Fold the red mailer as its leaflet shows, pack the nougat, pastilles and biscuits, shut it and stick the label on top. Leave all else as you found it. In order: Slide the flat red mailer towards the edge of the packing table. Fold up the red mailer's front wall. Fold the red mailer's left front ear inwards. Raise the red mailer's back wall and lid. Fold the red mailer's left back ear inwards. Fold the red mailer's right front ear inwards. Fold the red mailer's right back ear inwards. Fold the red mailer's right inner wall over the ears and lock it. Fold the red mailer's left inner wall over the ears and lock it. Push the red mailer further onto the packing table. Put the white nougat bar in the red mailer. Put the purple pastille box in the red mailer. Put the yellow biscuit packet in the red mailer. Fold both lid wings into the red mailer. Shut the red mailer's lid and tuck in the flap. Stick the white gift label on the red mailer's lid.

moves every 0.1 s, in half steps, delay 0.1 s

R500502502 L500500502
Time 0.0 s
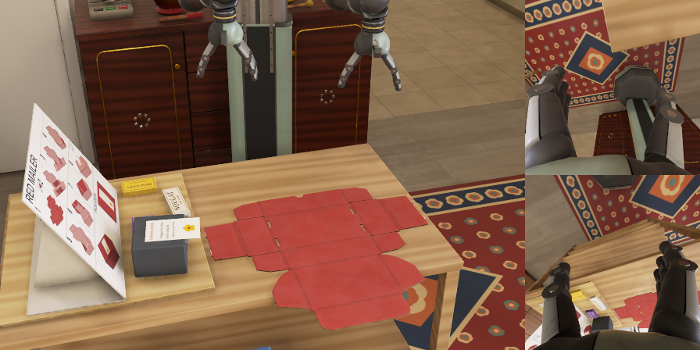C531 R477685698500600501600500496126t500425645i523574647m500574647r477574647e448656779 L571692691500600500400500504126t500576645i523426647m500426647r477426647e559657778

hold
R498500501e488500491
Re480500489
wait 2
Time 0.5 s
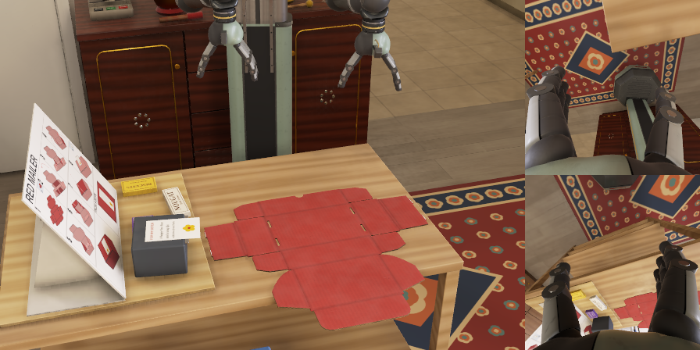C531 R477685698500600501600500496126t500425645i523574647m500574647r477574647e445656778 L572692691500600500400500504126t500576645i523426647m500426647r477426647e559657778

hold
hold
B504500503
B512500508
B523499515
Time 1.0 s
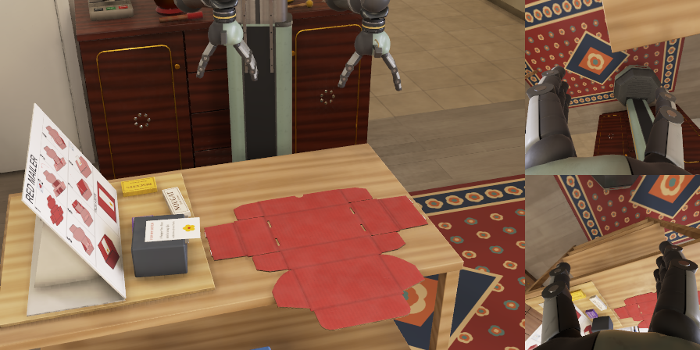C531 R477685698500600500600500497126t500425645i523574647m500574647r477574647e445656777 L572691691500600500400500504126t500576645i523426647m500426647r477426647e559657778

B533499522
B541499528
B547499532
B552499535
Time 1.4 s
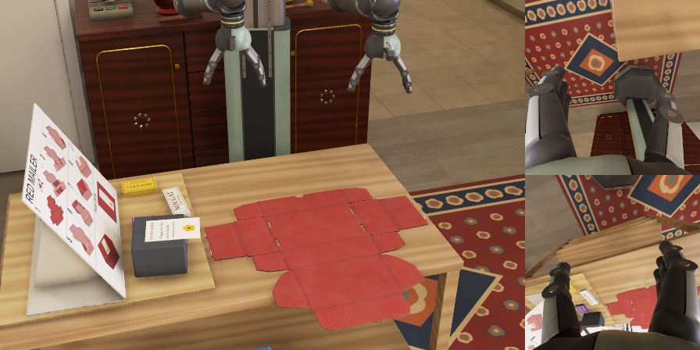C531 R484685684500600500600500503126t500425645i523574647m500574647r477574647e447656761 L579691683500600500400500498126t500576645i523426647m500426647r477426647e561657768

L499500504 B553499537
B554500537
B551500535
B547499532
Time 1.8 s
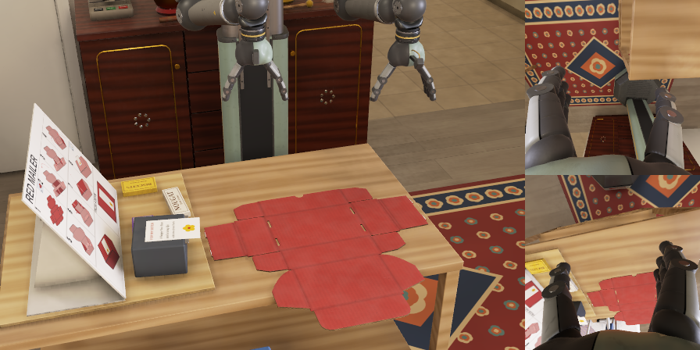C531 R498685660500600501599500514126t500425645i523574647m500574647r477574647e453656733 L592692670500600500401500487126t500576645i523426647m500426647r477426647e565657753

B540499528
B533499523
B525499517
B515499510
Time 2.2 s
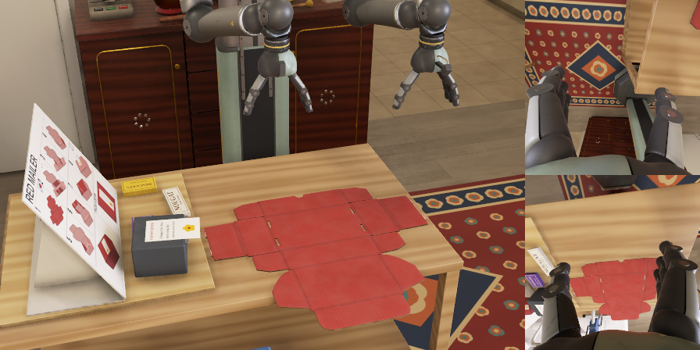C531 R511685642500600501597500522126t500425645i523574647m500574647r477574647e459656712 L604692660499600500402500478126t500576645i523426647m500426647r477426647e570658742

hold
hold
hold
hold
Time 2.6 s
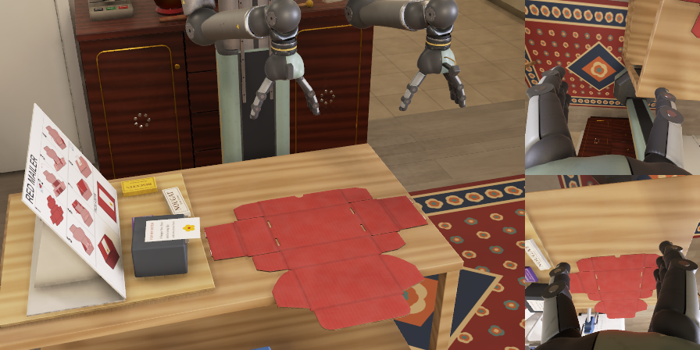C531 R513685639500600501597500524126t500425645i523574647m500574647r477574647e461656707 L606692659499600500403499477126t500576645i523426647m500426647r477426647e571658739

hold
hold
hold
hold
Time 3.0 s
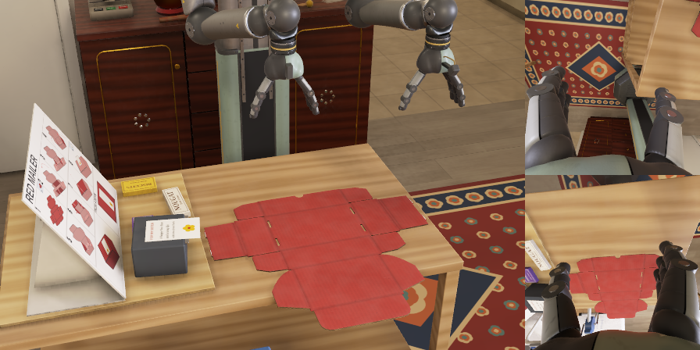C531 R513685639500600501597500524126t500425645i523574647m500574647r477574647e461656707 L606692659499600500403500477126t500576645i523426647m500426647r477426647e571657739

hold
hold
hold
L498500496
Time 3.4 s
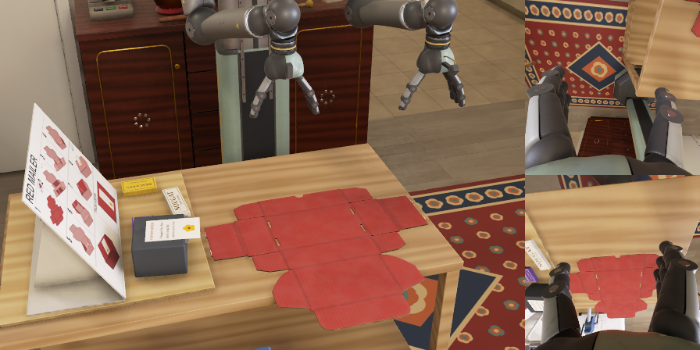C531 R513685639500600501597500524126t500425645i523574647m500574647r477574647e461656707 L606691659500600500403500477126t500576645i523426647m500426647r477426647e571657739

L496494491499504497500
L496488484497508494500
L493482475496512491500
L490478469496514486500
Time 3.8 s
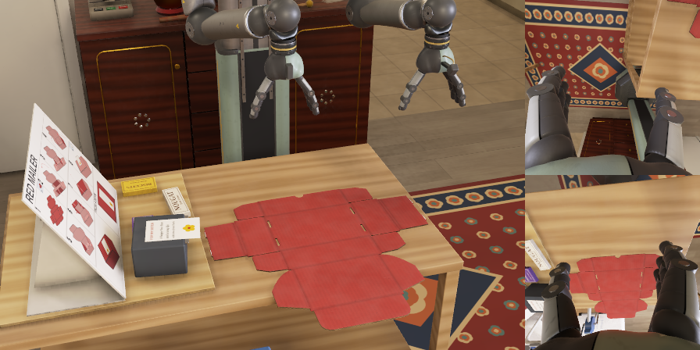C531 R513685639500600501597500524126t500425645i523574647m500574647r477574647e461656707 L606690657502600499402501480126t500576645i523426647m500426647r477426647e572657738

L487474463494518483500
L484470456494522483500
L480466451493526480500
L474464448492528477500
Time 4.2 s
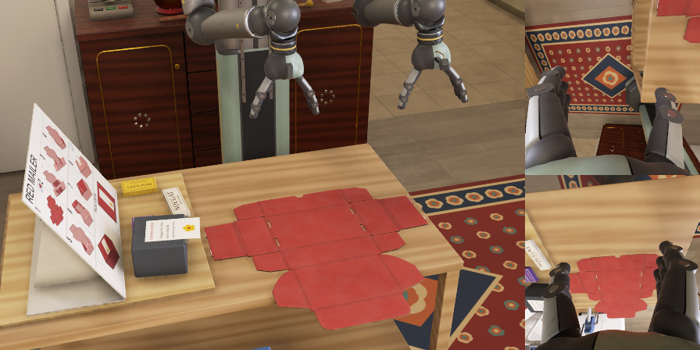C531 R513685639500600501597500524126t500425645i523574647m500574647r477574647e461656707 L604684648513599495401513493126t500576645i523426647m500426647r477426647e577656735

L467462449491530476500
L461460448490534473500
L456462447491538472500e530482471
L450462446489540471500e530478469
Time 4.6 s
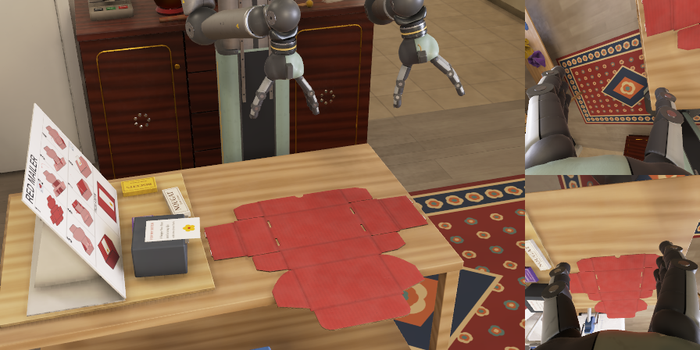C531 R513685639500600501597500524126t500425645i523574647m500574647r477574647e461656707 L597676636529594484406531514126t500576645i523426647m500426647r477426647e585652731

L442460441487544470500
L433454432486552469500
L421444420481560468500
L407430412478568466500
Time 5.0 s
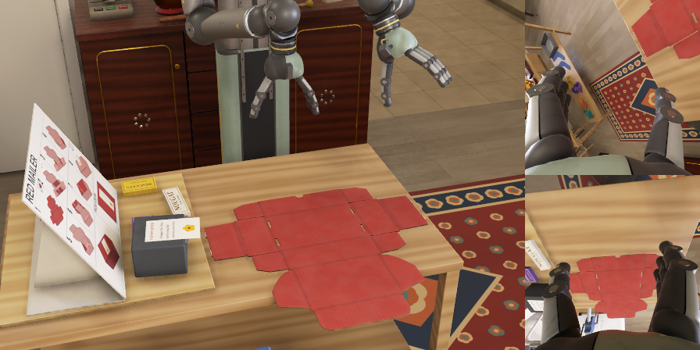C531 R513685639500600501597500524126t500425645i523574647m500574647r477574647e461656707 L585666622542583463426555540126t500576645i523426647m500426647r477426647e593646723

L397422411475574467500
L395422419479574469500
L392422431481574468500e521436436
L396432447486572469500e522432439
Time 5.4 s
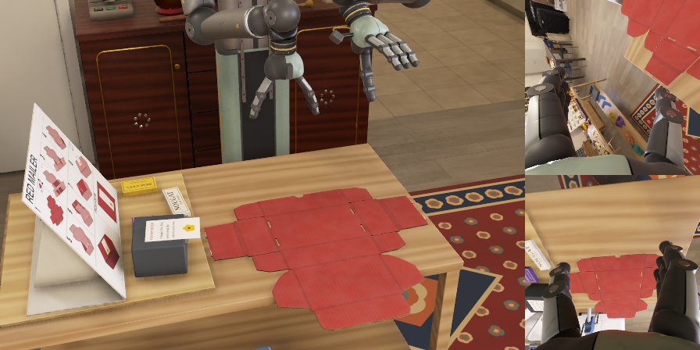C531 R513685639500600501597500524126t500425645i523574647m500574647r477574647e461656707 L564650602532564431470576557126t500576645i523426647m500426647r477426647e602633710

L401444464490570469500e523426444
L411458479494568466500e521422452
L424470491498566464500e520418456
L443486502503560463500e519418463
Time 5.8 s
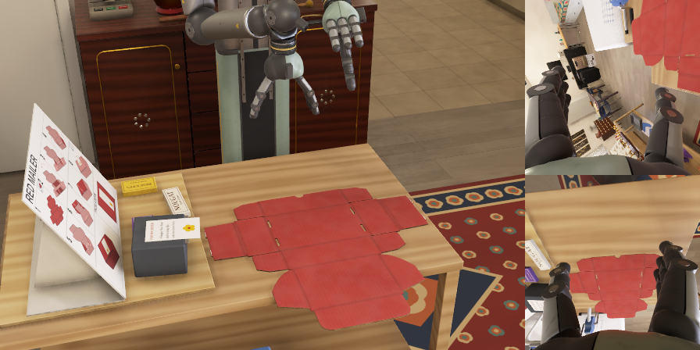C531 R513685639500600501597500524126t500425645i523574647m500574647r477574647e461656707 L543638593506553416521582553126t500576645i523426647m500426647r477426647e607617698

L462498510508554463500e516414468
L483508518513550461500e518412473
L502514524516544461500e517410478
L519518527516538463500e515414486
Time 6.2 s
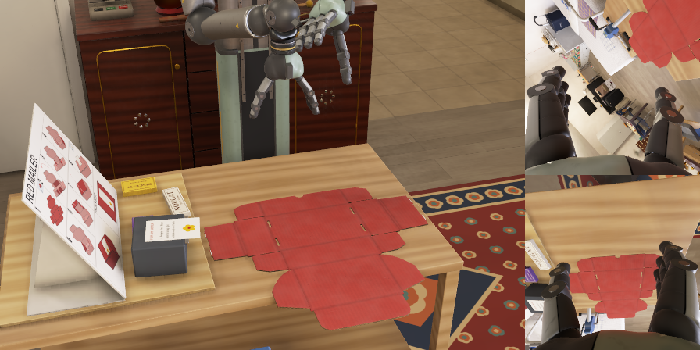C531 R513685639500600501597500524126t500425645i523574647m500574647r477574647e461656707 L534637595488559420563567540126t500576645i523426647m500426647r477426647e611599691

L537518528520532465500e514422492
L550516529522526466500e510422494
L558512531522520469500e509422496
L564508532523516472500e505428503
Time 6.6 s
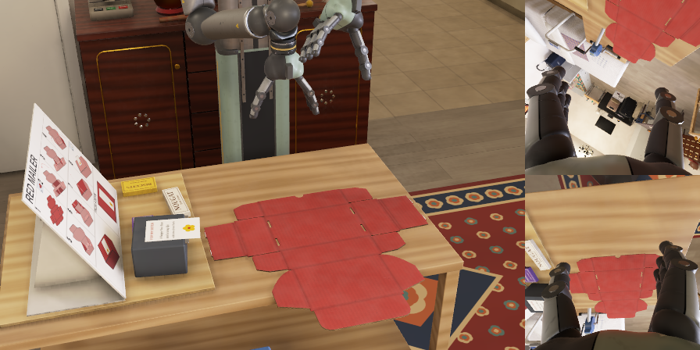C531 R513685639500600501597500524126t500425645i523574647m500574647r477574647e461656707 L542641601487573432586541528126t500576645i523426647m500426647r477426647e615582689

L568506534522512474500e507438504
L566502533520510477500e507440508
L564500532519506479500e501446505
L559496529517504482500e502454508
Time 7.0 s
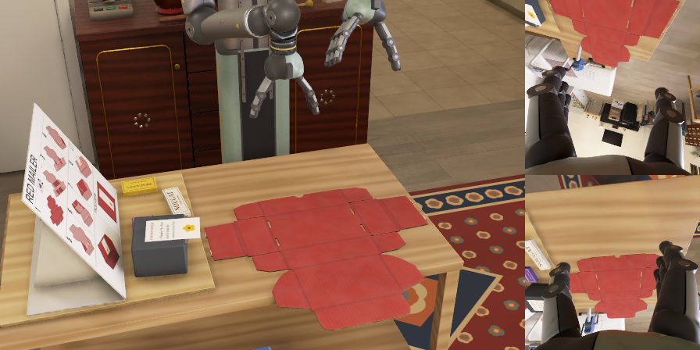C531 R513685639500600501597500524126t500425645i523574647m500574647r477574647e461656707 L557643608497584446595519524126t500576645i523426647m500426647r477426647e618568691

L554492526518502485500e500460507
L546492524514500487500e498470503
L536494521510500490500e498474503
L527496518508500493500e498478503
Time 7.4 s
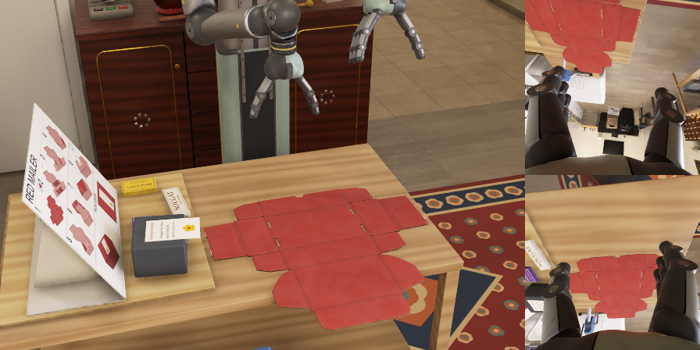C531 R513685639500600501597500524126t500425645i523574647m500574647r477574647e461656707 L570641614506590456597505524126t500576645i523426647m500426647r477426647e618559693

L516496512506498494500e496484500
L509498508
hold
hold
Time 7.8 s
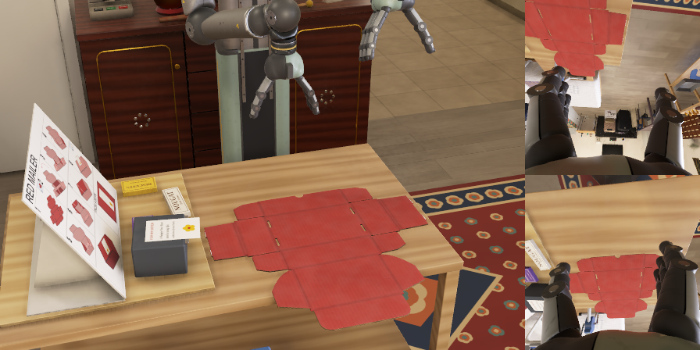C531 R513685639500600501597500524126t500425645i523574647m500574647r477574647e461656707 L575640617510591460597500524126t500576645i523426647m500426647r477426647e619556694

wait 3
L496500502
L495500504
hold
hold
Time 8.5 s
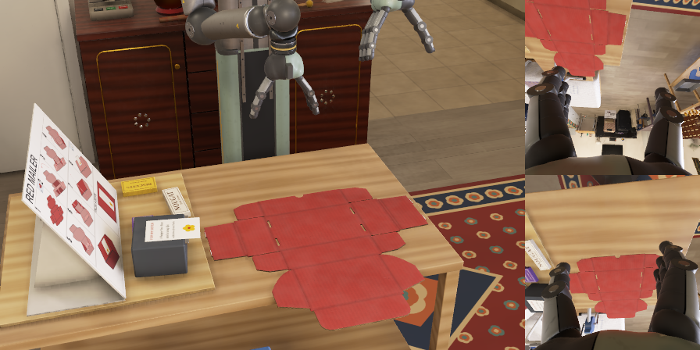C531 R513685639500600501597500524126t500425645i523574647m500574647r477574647e461656707 L575640617510591460597500524126t500576645i523426647m500426647r477426647e619556694

hold
L497502501t500502499i500498499m500498499r500498499
Lt500510494i500490495m500490495r500490495
Lt500519487i500480489m500480489r500480489
Lt500524483i500476485m500476485r500476485
Lt500519484i500481486m500481486r500481486
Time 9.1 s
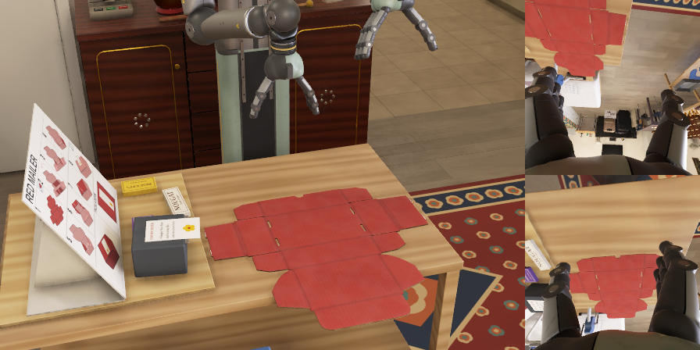C531 R513685639500600501597500524126t500425645i523574647m500574647r477574647e461656707 L574641617510591460597500524126t500587638i523412640m500412640r477412640e618556694

hold
Lt500506494
hold
Li500499499m500499499r500499499
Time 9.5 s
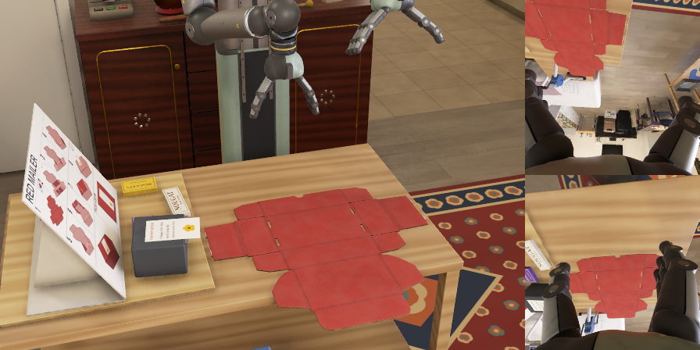C531 R513685639500600501597500524126t500425645i523574647m500574647r477574647e461656707 L574641617510591460597500524126t500602625i523399629m500399629r477399629e618556694

R498500499
R501498491496500500500
R502492476487500499500
R506484457479500500500
R511476441472500500500
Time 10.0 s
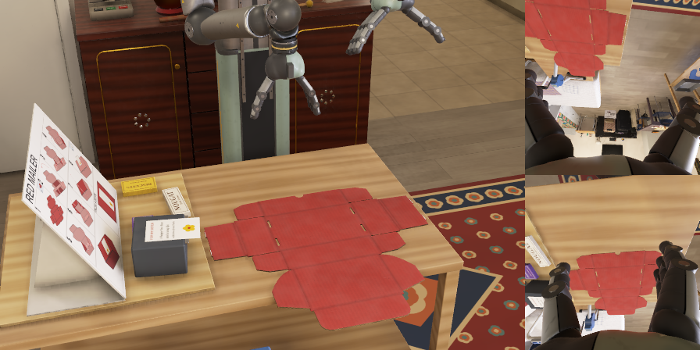C531 R514684636500600496597501524126t500425645i523574647m500574647r477574647e460656706 L575641617510591460597500524126t500602625i523399629m500399629r477399629e618556694

R514468427464500498500
R517460418458498497500
R524450410453494494500e469478438
R530440409450492490500e466472434
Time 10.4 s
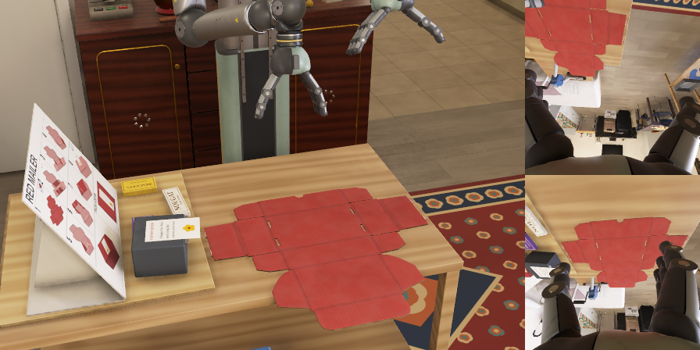C531 R518677620501596471597506524126t500425645i523574647m500574647r477574647e454653695 L575641617510591460597500524126t500602625i523399629m500399629r477399629e618556694

R536432410450490487500
R538430414452484484500
R536432421455480481500e444446421
R532436436461476480500e437434420
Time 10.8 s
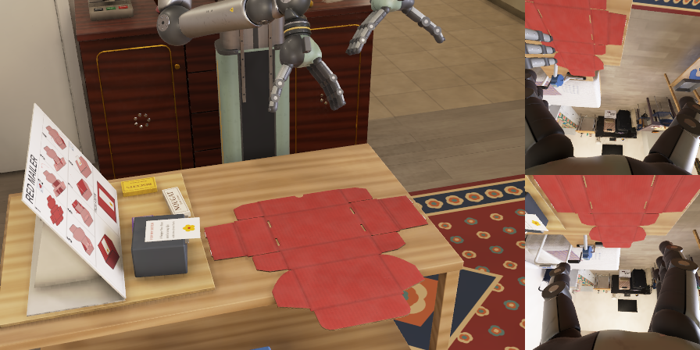C531 R526662600512579439595507529126t500425645i523574647m500574647r477574647e445645679 L574641617510591460597500524126t500602625i523399629m500399629r477399629e619556694

R523446444469472482500e433424424
R511462458479472484500e432420433
R496472470490472485500e433412441
R488478481499474490500e440408447
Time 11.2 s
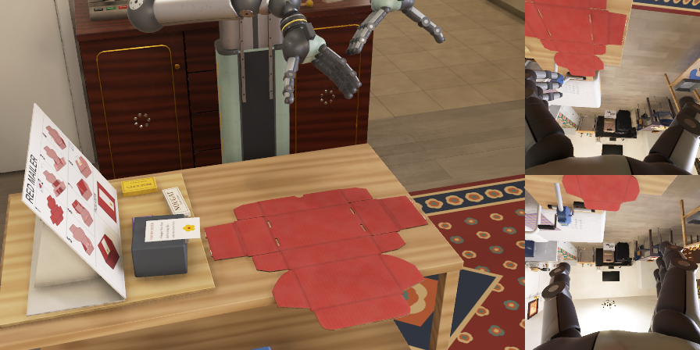C531 R532651587534560427589504545126t500425645i523574647m500574647r477574647e430629663 L574641617510591460597500524126t500602625i523399629m500399629r477399629e619556694

R484478495505476496500e455406453
R486480508510480499500e468408459
R486484517514486504500e480410463
R475490520517492507500e486410469
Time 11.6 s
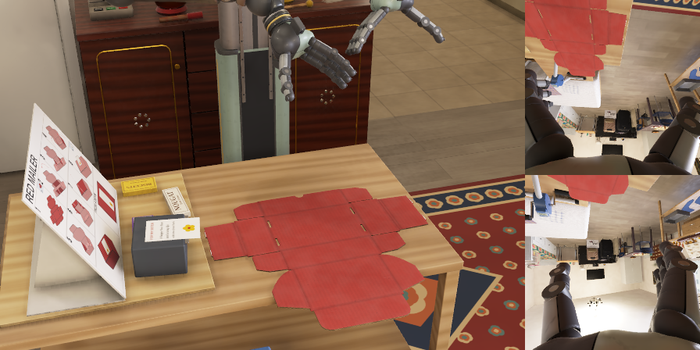C531 R529646585548559435581499559126t500425645i523574647m500574647r477574647e419610653 L574641617510591460597500524126t500602625i523399629m500399629r477399629e619556694

R461494516517498510500e486414476
R444498514519502511500e482412483
R431500511521508512500e484418488
R422498508523512513500e485424494
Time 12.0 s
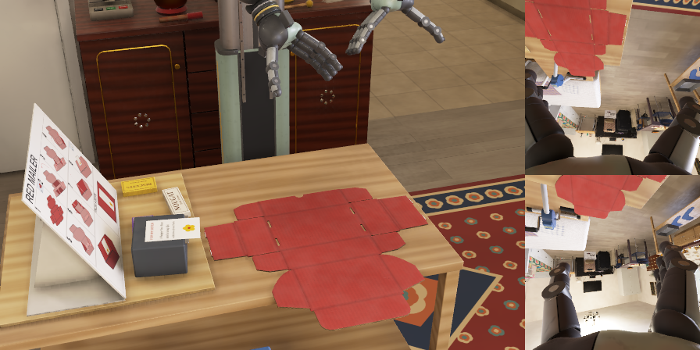C531 R521645588545570445579497561126t500425645i523574647m500574647r477574647e414591648 L574641617510591460597500524126t500602625i523399629m500399629r477399629e619556694

R418498506523516513500e483430497
R416496505521520512500e486434501
R414494506518522513500e486438504
R417492508516522512500e487446506
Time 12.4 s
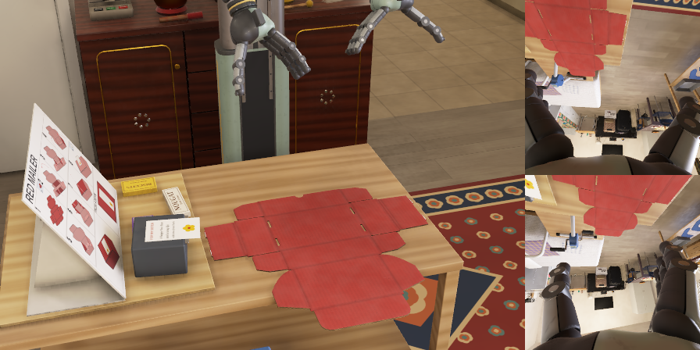C531 R502645589532582452586495550126t500425645i523574647m500574647r477574647e409576648 L574640617510591460597500524126t500602625i523399629m500399629r477399629e619556694

R421490510515522511500e489450507
R430490510513520510500e491456508
R439490509509518508500e494468506
R449492508509518505500e494474506
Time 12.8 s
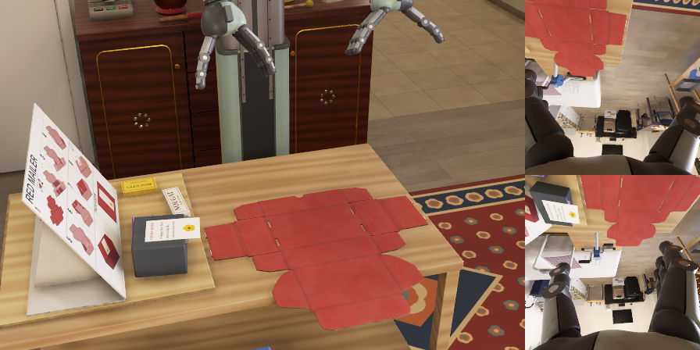C531 R485642591518589457594498535126t500425645i523574647m500574647r477574647e405565651 L574641617510591460597500524126t500602625i523399629m500399629r477399629e619556694

R461494508507514504500e501478503
R474496506504510505500e498484503
R484498504e502488501
R494500503502502501500e503494499 L501500503
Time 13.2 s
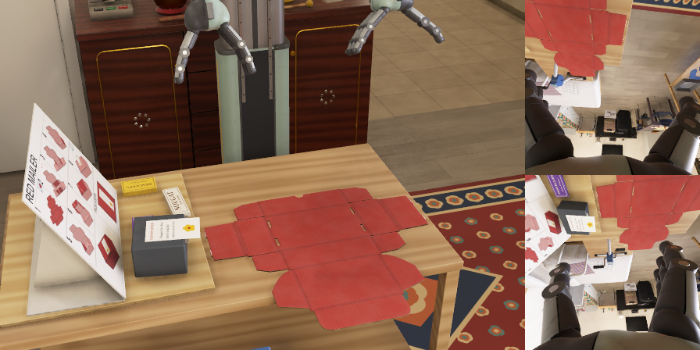C531 R475641592511591460597500525126t500425645i523574647m500574647r477574647e403561652 L574641617510591460597500524126t500602625i523399629m500399629r477399629e619556694

hold
hold
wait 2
R501500505
hold
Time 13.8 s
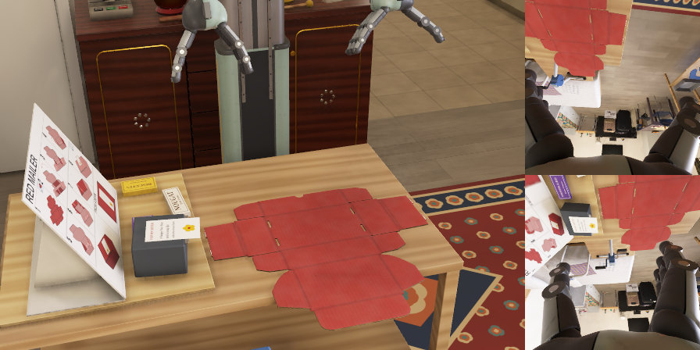C531 R475641592510591461597500524126t500425645i523574647m500574647r477574647e403560652 L574640617510591460597500524126t500602625i523399629m500399629r477399629e619556694

hold
R501502503
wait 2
Rt500498499i500502499m500502499r500502499
Rt500492495i500508496m500508496r500508496
Rt500482489i500518490m500518490r500518490
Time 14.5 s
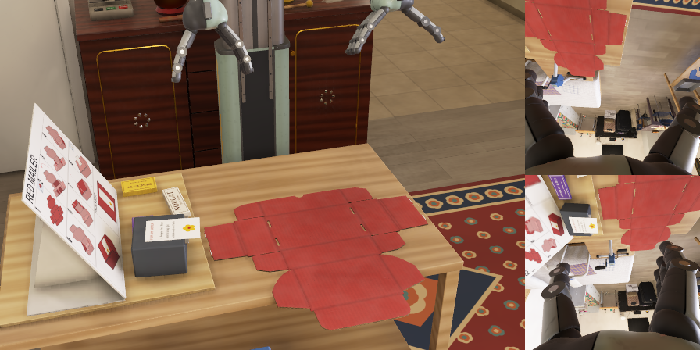C531 R475641592510591461597500524126t500424645i523575646m500575646r477575646e403560652 L574640617510591460597500524126t500602625i523399629m500399629r477399629e619556694

Rt500477483i500524485m500524485r500524485
Rt500480484i500521486m500521486r500521486
hold
hold
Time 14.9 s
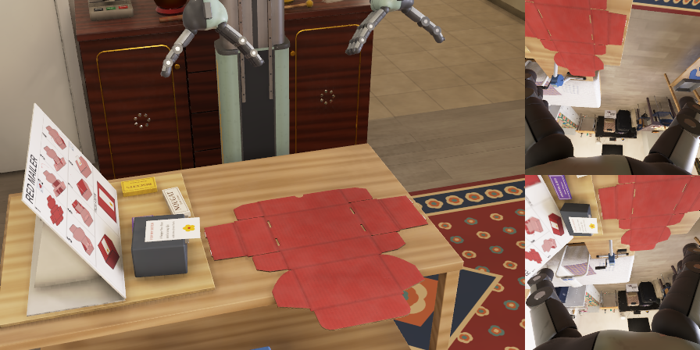C531 R475641592510591461597500524126t500403630i523599631m500599631r477599631e403560652 L574640617510591460597500524126t500602625i523399629m500399629r477399629e619556694

hold
Rt500498498
R507502481t500503503i500497502m500497502r500497502 L507504481t500497503i500504502m500504502r500504502
R517508434t500507506i500492504m500492504r500492504 L518510432t500493506i500508504m500508504r500508504
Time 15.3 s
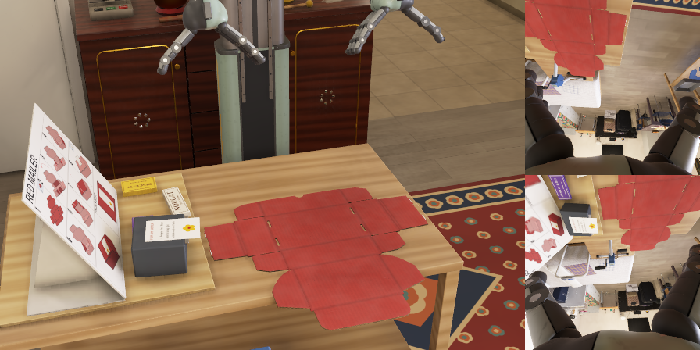C531 R475641592510591461597500524126t500398626i523602629m500602629r477602629e403560652 L574640616510591460597500524126t500602625i523399630m500399630r477399630e619556694

R526516395t500510509i500489506m500489506r500489506 L527516393502502501500t500490509i500510506m500510506r500510506
R529518381t500512510i500490506m500490506r500490506 L531520382t500488509i500510506m500510506r500510506e438512448
R527516384t500512509i500490506m500490506r500490506 L531518386t500488509i500510507m500510507r500510507
R524512398497500501500t500512508i500489507m500489507r500489507 L526514399t500488509i500511508m500511508r500511508
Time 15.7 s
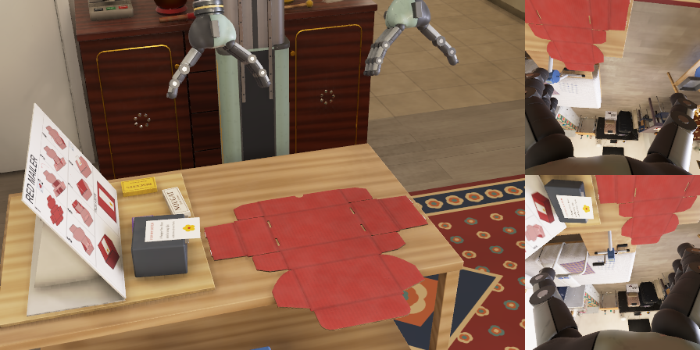C531 R481644569510592462597500524126t500408635i523590636m500590636r477590636e416562646 L580644593509592462597500524126t500592634i523411637m500411637r477411637e610559686

R520508417t500512508i500488508m500488508r500488508e600506479 L521512415t500490507i500510507m500510507r500510507e415520451
R514502452t500512507i500489507m500489507r500489507e573496489 L513504450t500490506i500511506m500511506r500511506
R505496484t500511505i500490505m500490505r500490505e534498497 L506498482t500489505i500511504m500511504r500511504
R499498502t500511503i500489503m500489503r500489503 Lt500490504i500512502m500512502r500512502
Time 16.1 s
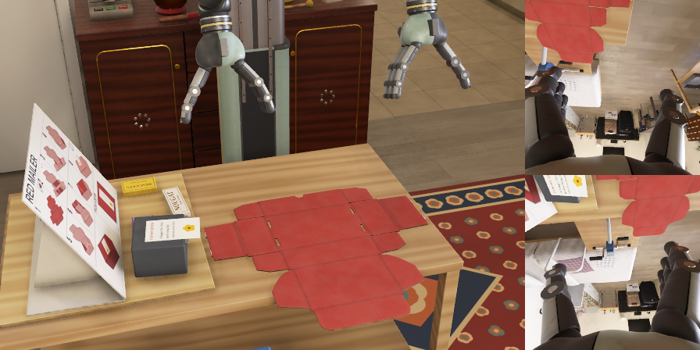C531 R484646553510592461597500524126t500421643i523577645m500577645r477577645e434563642 L584646577509592462597500524126t500581642i523424645m500424645r477424645e595562677

Rt500507501i500489501m500489501r500489501 Lt500492502i500510501m500510501r500510501
Ri500490500m500490500r500490500 L500500504t500495501i500509500m500509500r500509500
Rt500502500i500490500m500490500r500490500 Lt500495500i500509500m500509500r500509500
Rt500504500i500490500m500490500r500490500 Lt500493500i500510500m500510500r500510500
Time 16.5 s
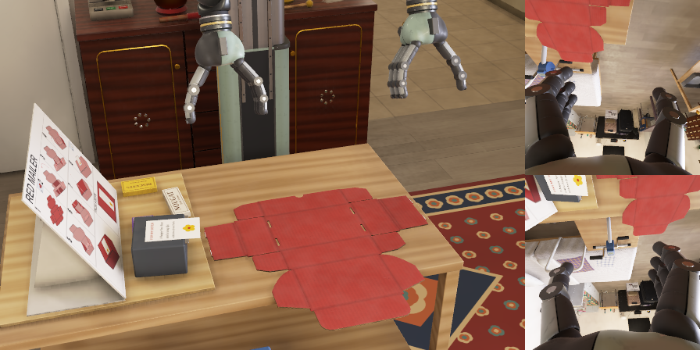C531 R484646553510591461597500524116t500430645i523563647m500563647r477563647e434564642 L584646578509592461597500524116t500571645i523437647m500437647r477437647e595563677

Rt500507500i500490500m500490500r500490500 L502502504t500491500i500511500m500511500r500511500
R500502504t500510500i500489500m500489500r500489500 L503502506t500490500i500511500m500511500r500511500
Rt500511500i500489500m500489500r500489500 Lt500489500i500511500m500511500r500511500
Rt500510499i500489500m500489500r500489500 Lt500490500i500511500m500511500r500511500
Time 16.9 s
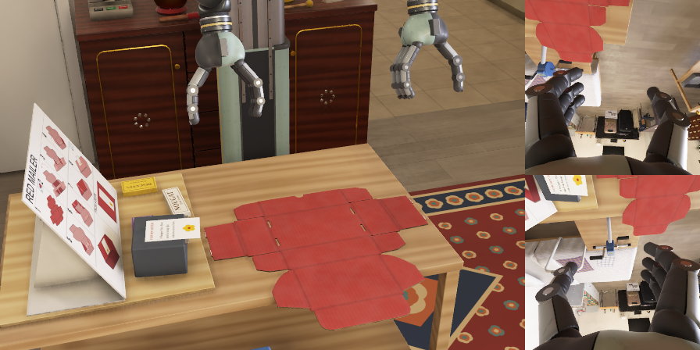C531 R484646553510591461597500524095t500438646i523551647m500551647r477551647e434564642 L584646578509592461597500524093t500562645i523450647m500450647r477450647e595563677

Rt500510499i500489500m500489500r500489500 L501500503t500490500i500512500m500512500r500512500
Rt500509499i500488500m500488500r500488500 Lt500490500i500512500m500512500r500512500
Rt500510500i500488500m500488500r500488500 Lt500489500i500512500m500512500r500512500
Rt500511500i500488500m500488500r500488500 Lt500489500i500512500m500512500r500512500
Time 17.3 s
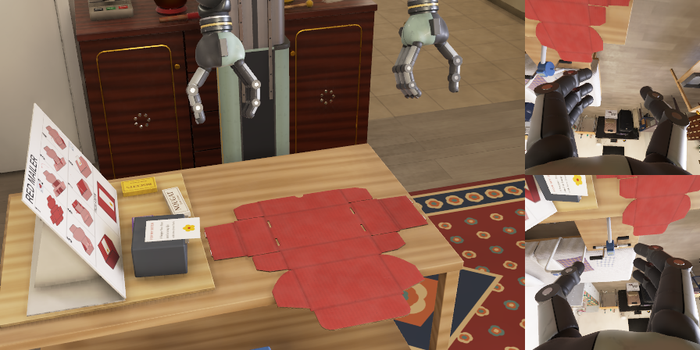C531 R484646553510591461597500524071t500449645i523537647m500537647r477537647e434564642 L584646578509592461597500524069t500551645i523464647m500464647r477464647e595563677

Rt500511500i500488500m500488500r500488500 Lt500489500i500512500m500512500r500512500
R500506504t500511500i500488500m500488500r500488500 L500506504t500490500i500512500m500512500r500512500
R498516503t500511500i500493500m500493500r500493500e510518499 L500516504t500490500i500505500m500505500r500505500e491518495
R498526503t500511500i500495500m500495500r500495500e510530499 L500528504t500489500i500505500m500505500r500505500e491530495
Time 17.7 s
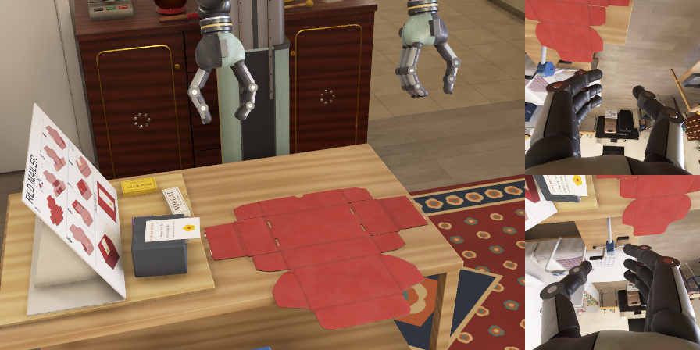C531 R484647553510591461597500524045t500461645i523523647m500523647r477523647e434564642 L584647578509592461597500524043t500539645i523478647m500478647r477478647e595563677

R500536504t500512500i500496500m500496500r500496500e510536499 L502536504t500488500e490536497
R501544503t500512500e510544499 L501544503t500487500e489544496
R501552503t500509500i500499500m500499500r500499500e511548497 L500550504t500496500e490550497
R500550504t500508498i500495499m500495499r500495499e510546499 L500548504t500491497i500505498m500505498r500505498e491550495
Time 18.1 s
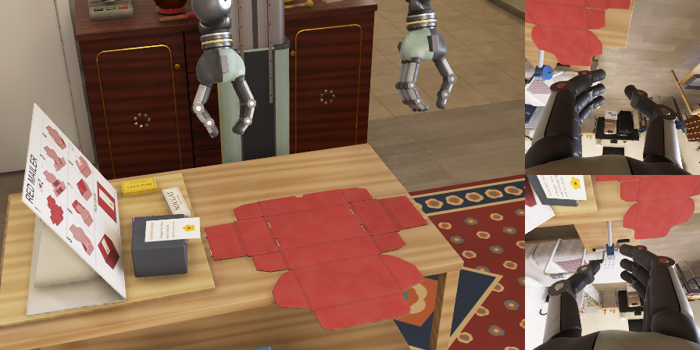C531 R484655553510591461597500524027t500474645i523519647m500519647r477519647e434572642 L584655578509592461597500524027t500526645i523481647m500481647r477481647e595570677

R500542504t500516494i500490497m500490497r500490497e510542499 L500540504t500484494i500509497m500509497r500509497e491544495
R501528503t500502500i500501500m500501500r500501500e510534499 L501530503t500497500i500499500m500499500r500499500e489534496
R500532504t500500501i500502500m500502500r500502500e510536499 L501536505t500501501i500498501m500498501r500498501e489536496
R500540504i500505501m500505501r500505501e510540499 L500540504t500496499i500501500m500501500r500501500e489542496
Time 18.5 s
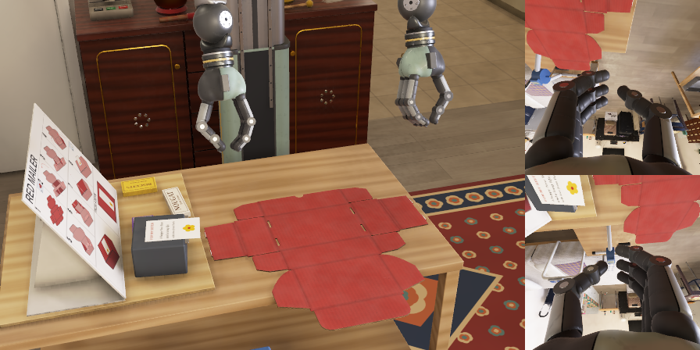C531 R484664553510591460597500524014t500483643i523515646m500515646r477515646e434580641 L584664578509592461597500524014t500517643i523485645m500485645r477485645e595579677

R498544503e510544499 L500544504t500501501i500498501m500498501r500498501e490546494
R501540503t500499501e510542499 L499540502e490542497
R501542503e510542499 L501542503i500497501m500497501r500497501e490542497
R500540504e510540499 L500538504e492542498
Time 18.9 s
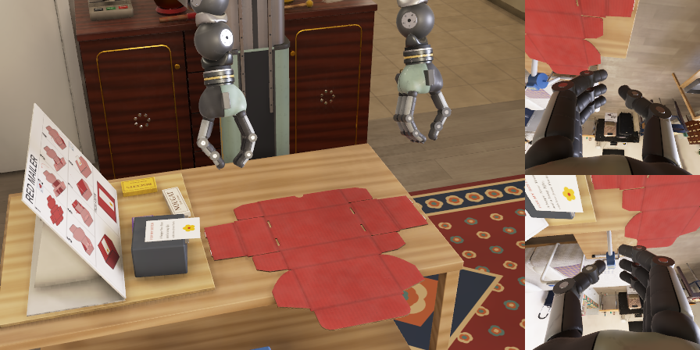C531 R484673553510591461597500524020t500480645i523518646m500518646r477518646e434589641 L584673578509592461597500524017t500518644i523483646m500483646r477483646e595588677

R500540504e510544499 L500542504e492544498
R501542503e510546499 L501542503e490546497
R499542502e510544499 L501542503e490544497
R498546503e510546499 L500546504e491548495
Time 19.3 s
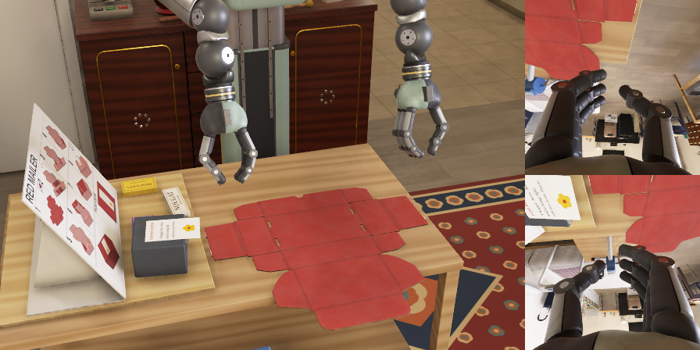C531 R484682553510591461597500524020t500480645i523518646m500518646r477518646e434598641 L584682578509592461597500524019t500519644i523483647m500483647r477482647e595597677

R500542504e510544499 L498542503e491546495
R500540504e510540499 L500540504e491542495
R501536503e510536499 L500536504e490538497
R501538503e510540499 L501540503e489542496
